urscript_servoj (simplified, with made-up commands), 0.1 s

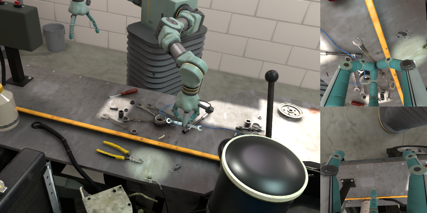R joints 114 25 -97 90 -107 114 117, 507 -106 207, 0 0 -100, 0 100 0, 142, tips 0 -82 147, 71 41 147, -71 41 147. L joints 103 20 101 54 40 102 -62, 482 627 94, 0 0 -100, 75 67 0, 4, tips 0 16 133, 6 -4 132, -7 -3 132. Torso joints 259. Camera 1146 1161 796, -56 -57 -60, -75 65 9
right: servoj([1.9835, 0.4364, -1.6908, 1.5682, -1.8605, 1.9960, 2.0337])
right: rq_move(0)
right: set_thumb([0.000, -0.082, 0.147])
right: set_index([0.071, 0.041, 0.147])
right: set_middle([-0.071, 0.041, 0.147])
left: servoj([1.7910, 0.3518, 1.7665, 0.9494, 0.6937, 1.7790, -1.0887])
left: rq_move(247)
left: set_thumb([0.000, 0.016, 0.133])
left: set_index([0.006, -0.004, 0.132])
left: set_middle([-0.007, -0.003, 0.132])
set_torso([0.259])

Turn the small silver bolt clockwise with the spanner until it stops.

left: servoj([1.8244, 0.3428, 1.8259, 0.9615, 0.6799, 1.7100, -1.3393])
left: rq_move(255)
left: set_thumb([0.000, 0.012, 0.131])
left: set_index([0.002, -0.001, 0.130])
left: set_middle([-0.003, -0.002, 0.129])
